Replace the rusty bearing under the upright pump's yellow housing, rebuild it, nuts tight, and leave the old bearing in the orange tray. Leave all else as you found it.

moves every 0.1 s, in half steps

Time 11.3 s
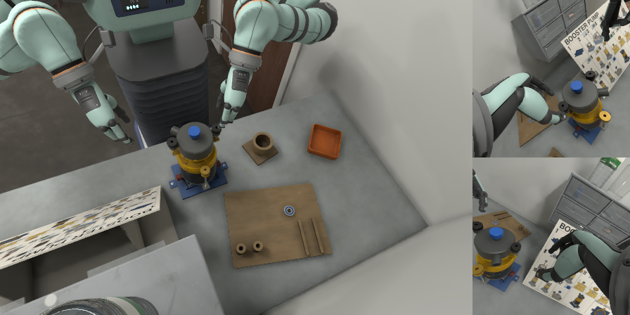C563 R458618324530595511532500405025t513513604i513565605m505536562e365603336 L501622337469595498491499600025t513487605i513434605m505463562e564610409

R590512511e596520470 L485534491
R583516511e583522481 L497520500499500502500
R568520510e569524490 L500504503
R539528505
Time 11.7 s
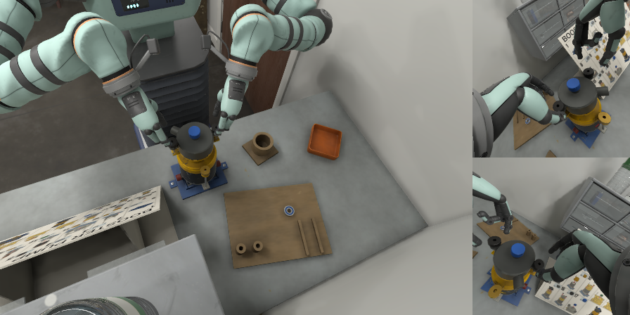C563 R474622326530595510532500405025t513513604i513565605m505536562e383607332 L500626337468595497491500600025t513487605i513434605m505463562e562614409

R513528503
R500516500
hold
hold
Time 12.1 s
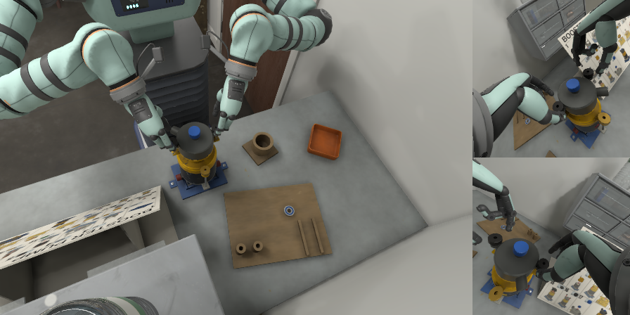C563 R475626325530595510532500405025t513513604i513565605m505536562e385610332 L500626337468595497491500600025t513487604i513434605m505463562e562614409

hold
hold
hold
hold
R498510503501502498500t500506500i500495500 L499510502t500494500i500505500
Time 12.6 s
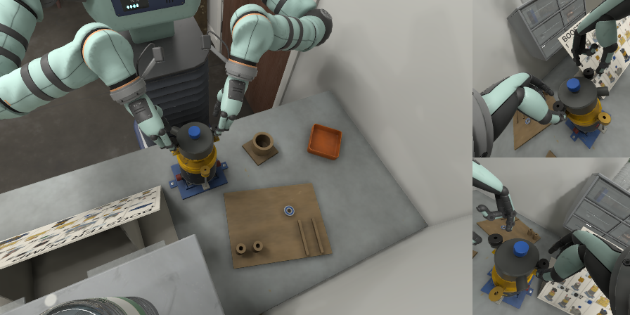C563 R475626325530595510532500405025t513513604i513565605m505536562e385610332 L500626337468595497491500600025t513487605i513434605m505463562e562614409

R498524503t500512500i500489500 L500522503t500488500i500511500
R498520503t500512500i500489500 L500520503500502500500t500488500i500512500
R498508503t500503500i500496500 L499510502t500497500i500505500
R499502504t501513496i502487496m500500498 Lt501491498i501509498m500500499
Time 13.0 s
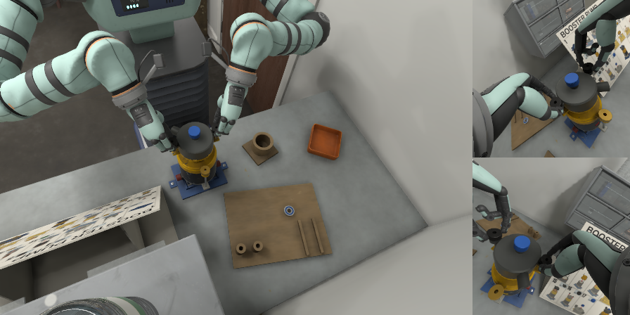C563 R475630326531594511531500405011t513523605i513557606m505536562e383613333 L500630336468595498492500600011t513477605i513444606m505463562e562617410

Rt502524490i504475489m500500497 Lt502479492i503521492m500500497
Rt504533484i506467483 Lt504467484i506532483
Rt503530485m500500497 Lt504468484i506532483m500500497
Rt504531485i506467483m500500497 Lt504467483i507533482m500500497
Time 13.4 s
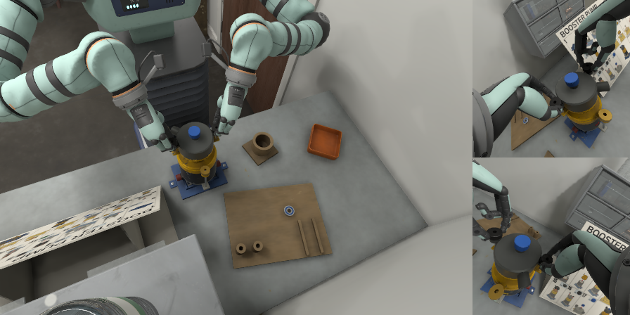C563 R475630326531594511531500405007t513526603i513555605m505536559e384613333 L500630336468595498492500600008t513475604i513446605m505463559e562617410

Li507533483
Rm500500497 Lm500500497
hold
Lt503468484i506532483m500500498
R499498502500498500500t503531484m500500498 L500498503500496500500t503470486i506530485m500500498
